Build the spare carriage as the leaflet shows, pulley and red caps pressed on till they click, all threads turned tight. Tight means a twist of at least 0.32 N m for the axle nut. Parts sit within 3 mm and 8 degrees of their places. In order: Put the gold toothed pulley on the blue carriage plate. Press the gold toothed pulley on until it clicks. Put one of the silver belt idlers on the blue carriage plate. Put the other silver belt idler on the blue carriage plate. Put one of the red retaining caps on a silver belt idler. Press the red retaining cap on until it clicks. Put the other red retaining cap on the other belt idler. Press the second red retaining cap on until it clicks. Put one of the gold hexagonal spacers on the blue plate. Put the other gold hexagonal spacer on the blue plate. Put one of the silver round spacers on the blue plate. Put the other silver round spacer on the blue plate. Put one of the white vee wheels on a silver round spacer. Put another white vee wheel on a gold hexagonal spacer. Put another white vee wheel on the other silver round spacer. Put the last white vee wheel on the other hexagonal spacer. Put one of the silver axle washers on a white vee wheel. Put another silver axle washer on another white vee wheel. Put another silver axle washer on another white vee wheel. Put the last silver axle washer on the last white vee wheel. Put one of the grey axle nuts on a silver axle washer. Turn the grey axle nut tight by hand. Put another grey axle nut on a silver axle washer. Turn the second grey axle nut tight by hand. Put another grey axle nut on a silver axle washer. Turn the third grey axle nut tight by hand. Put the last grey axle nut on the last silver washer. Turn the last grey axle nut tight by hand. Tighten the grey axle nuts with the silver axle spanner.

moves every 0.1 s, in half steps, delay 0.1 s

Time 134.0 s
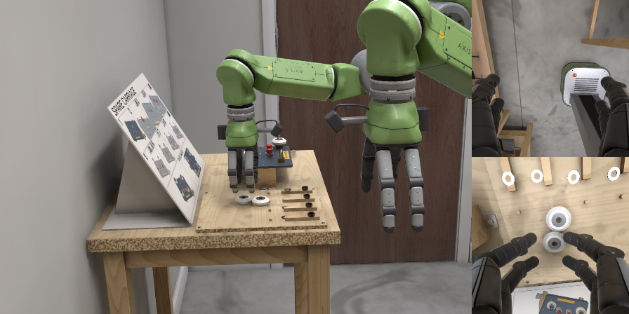C518 R499620568501600501483501401034t518475647i518525647m482524647r482475647e575562581 L550586450500600500501500600126t518574647i518426647m482426647r482574647e614550484

R502510502498502502500
hold
hold
hold
hold
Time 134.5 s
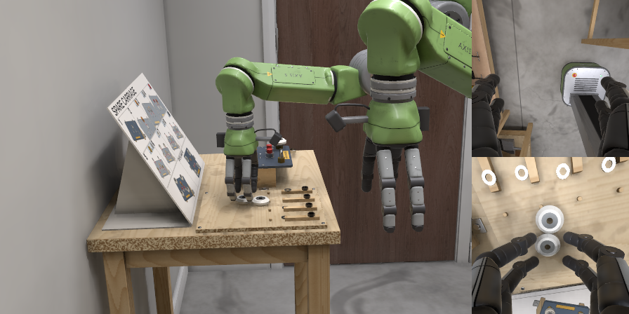C518 R498623567500600500479500402034t518475647i518525647m482524647r482475647e574562580 L550586450500600500501500600126t518574647i518426647m482426647r482574647e614550484

hold
hold
R502498504
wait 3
R502498502500504500500
R502498504500510500500
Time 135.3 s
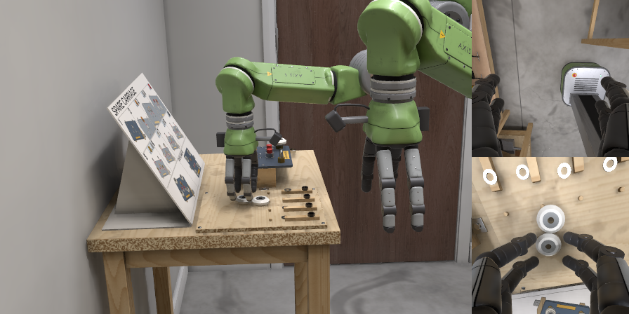C518 R498623567500600500480500402034t518475647i518525647m482524647r482475647e574562580 L550586450500600500501500600126t518574647i518426647m482426647r482574647e614550484

R502498504500512500500
R502498504500512500500
R502498504
hold
hold
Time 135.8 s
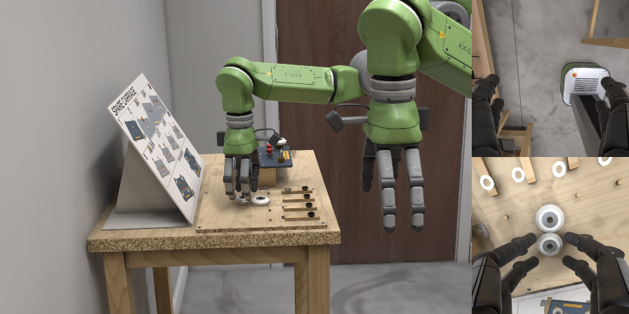C518 R498623568500600500471500404034t518475647i518525647m482524647r482475647e574562581 L550586450500600500501500600126t518574647i518426647m482426647r482574647e614550484

hold
R502502500
R500506500
R500508500
R500510502
R502510502
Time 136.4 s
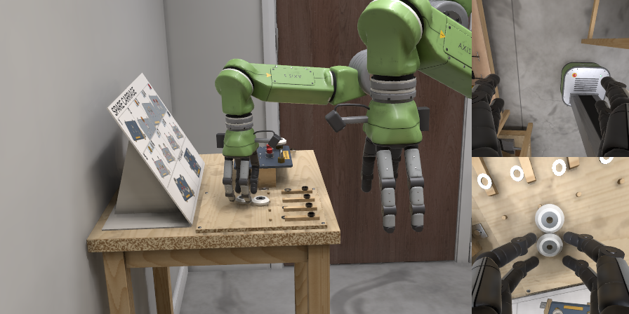C518 R498624568500600500471500404034t518475647i518525647m482524647r482475647e574562581 L550586450500600500501500600126t518574647i518426647m482426647r482574647e614550484

R502510500
R502510500
hold
R502502502
R502502502
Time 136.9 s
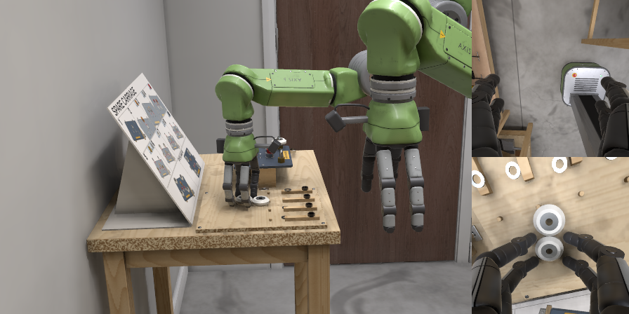C518 R498627568500600500471500404034t518475647i518525647m482524647r482475647e574563581 L550586450500600500501500600126t518574647i518426647m482426647r482574647e614550484

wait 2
Rt500506500i500495500m500495500r500505500
Rt500511500i500489500m500489500r500511500
Rt500503499i500495499m500496499r500504499
Rt500506498i500489497m500490497r500510497
Rt500509497i500485495m500486495r500514495
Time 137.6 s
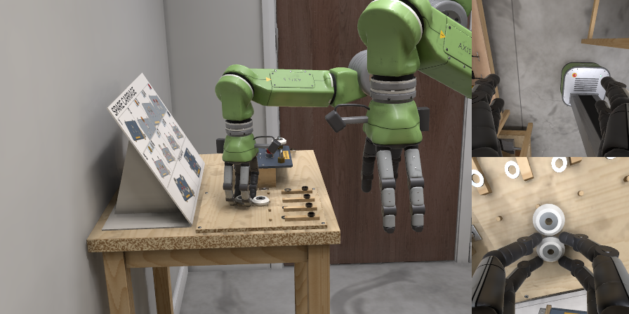C518 R498627568500600500471500404021t518483647i518519647m482518647r482482647e574563581 L550586450500600500501500600126t518574647i518426647m482426647r482574647e614550484

Rt500510497
hold
R502500500498500502500
R502496502
R502488504
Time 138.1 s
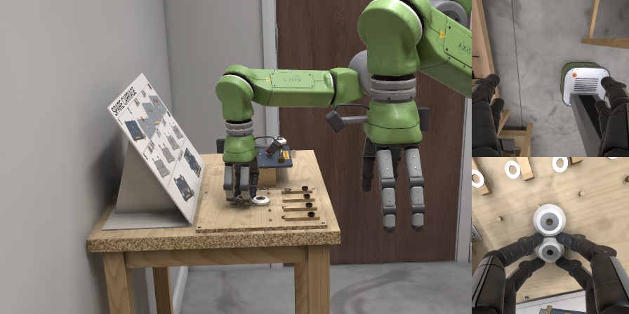C518 R498627568500600500471500404015t519484646i518515646m482514646r482484646e574563581 L550586450500600500501500600126t518574647i518426647m482426647r482574647e614550484

R501474510
R503460526500498500500
R507450544
R508444561500496500500
R507442572500494500500
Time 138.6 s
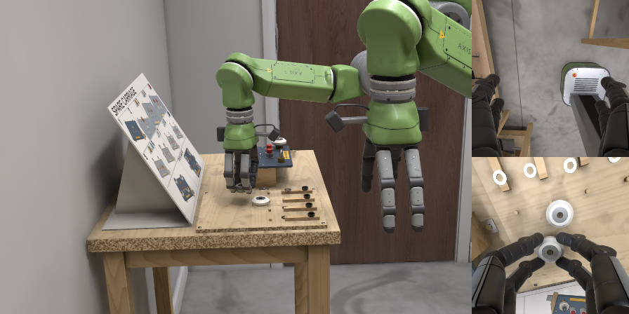C518 R498621572499600500472499404015t519484646i518515646m482514646r482484646e575563583 L550586450500600500501500600126t518574647i518426647m482426647r482574647e614550484

R506442576
R508448578502496498500
R508458578502494498500
R508472574500494498500
R507488568500496500500
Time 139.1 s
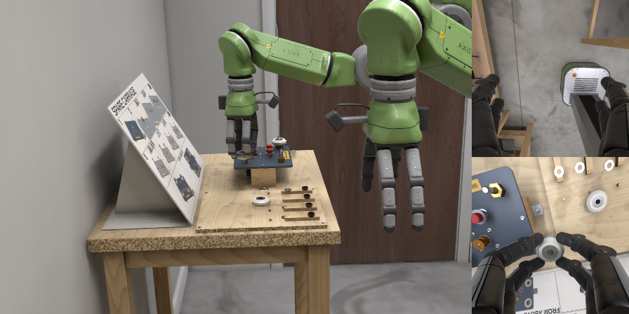C518 R499606592499600500477499403015t519484646i518515646m482514646r482484646e575560591 L550586450500600500501500600126t518574647i518426647m482426647r482574647e614550484

R505500552502496500500
R503502532
R504502516
hold
R502498500
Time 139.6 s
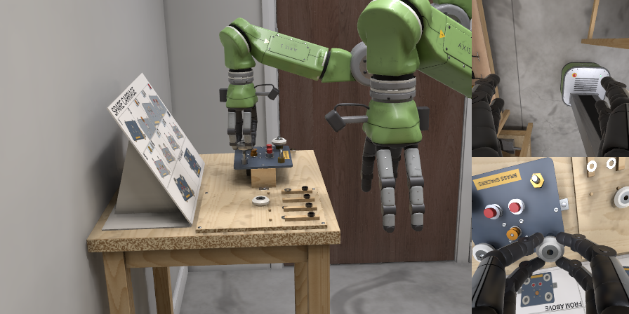C518 R500606604500600500479500402015t519484646i518515646m482514646r482484646e575559596 L550586450500600500501500600126t518574647i518426647m482426647r482574647e614550484

hold
hold
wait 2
R502500500
R502504498
R502508498
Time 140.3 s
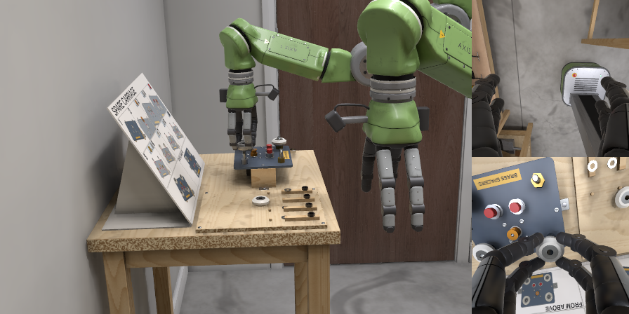C518 R500606604500600500479500402015t519484646i518515646m482514646r482484646e575559596 L550586450500600500501500600126t518574647i518426647m482426647r482574647e614550484

R502510500
R502510500
R502510500
R502508500
R502508502
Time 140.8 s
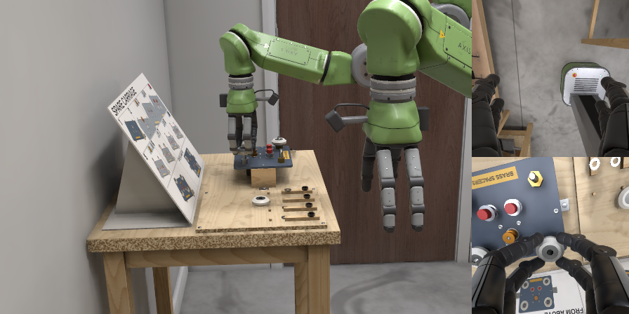C518 R500609604500600500479500402015t519484646i518515646m482514646r482484646e576560595 L550586450500600500501500600126t518574647i518426647m482426647r482574647e614550484

R504510502
R502510500
R502510500
R502508500
hold
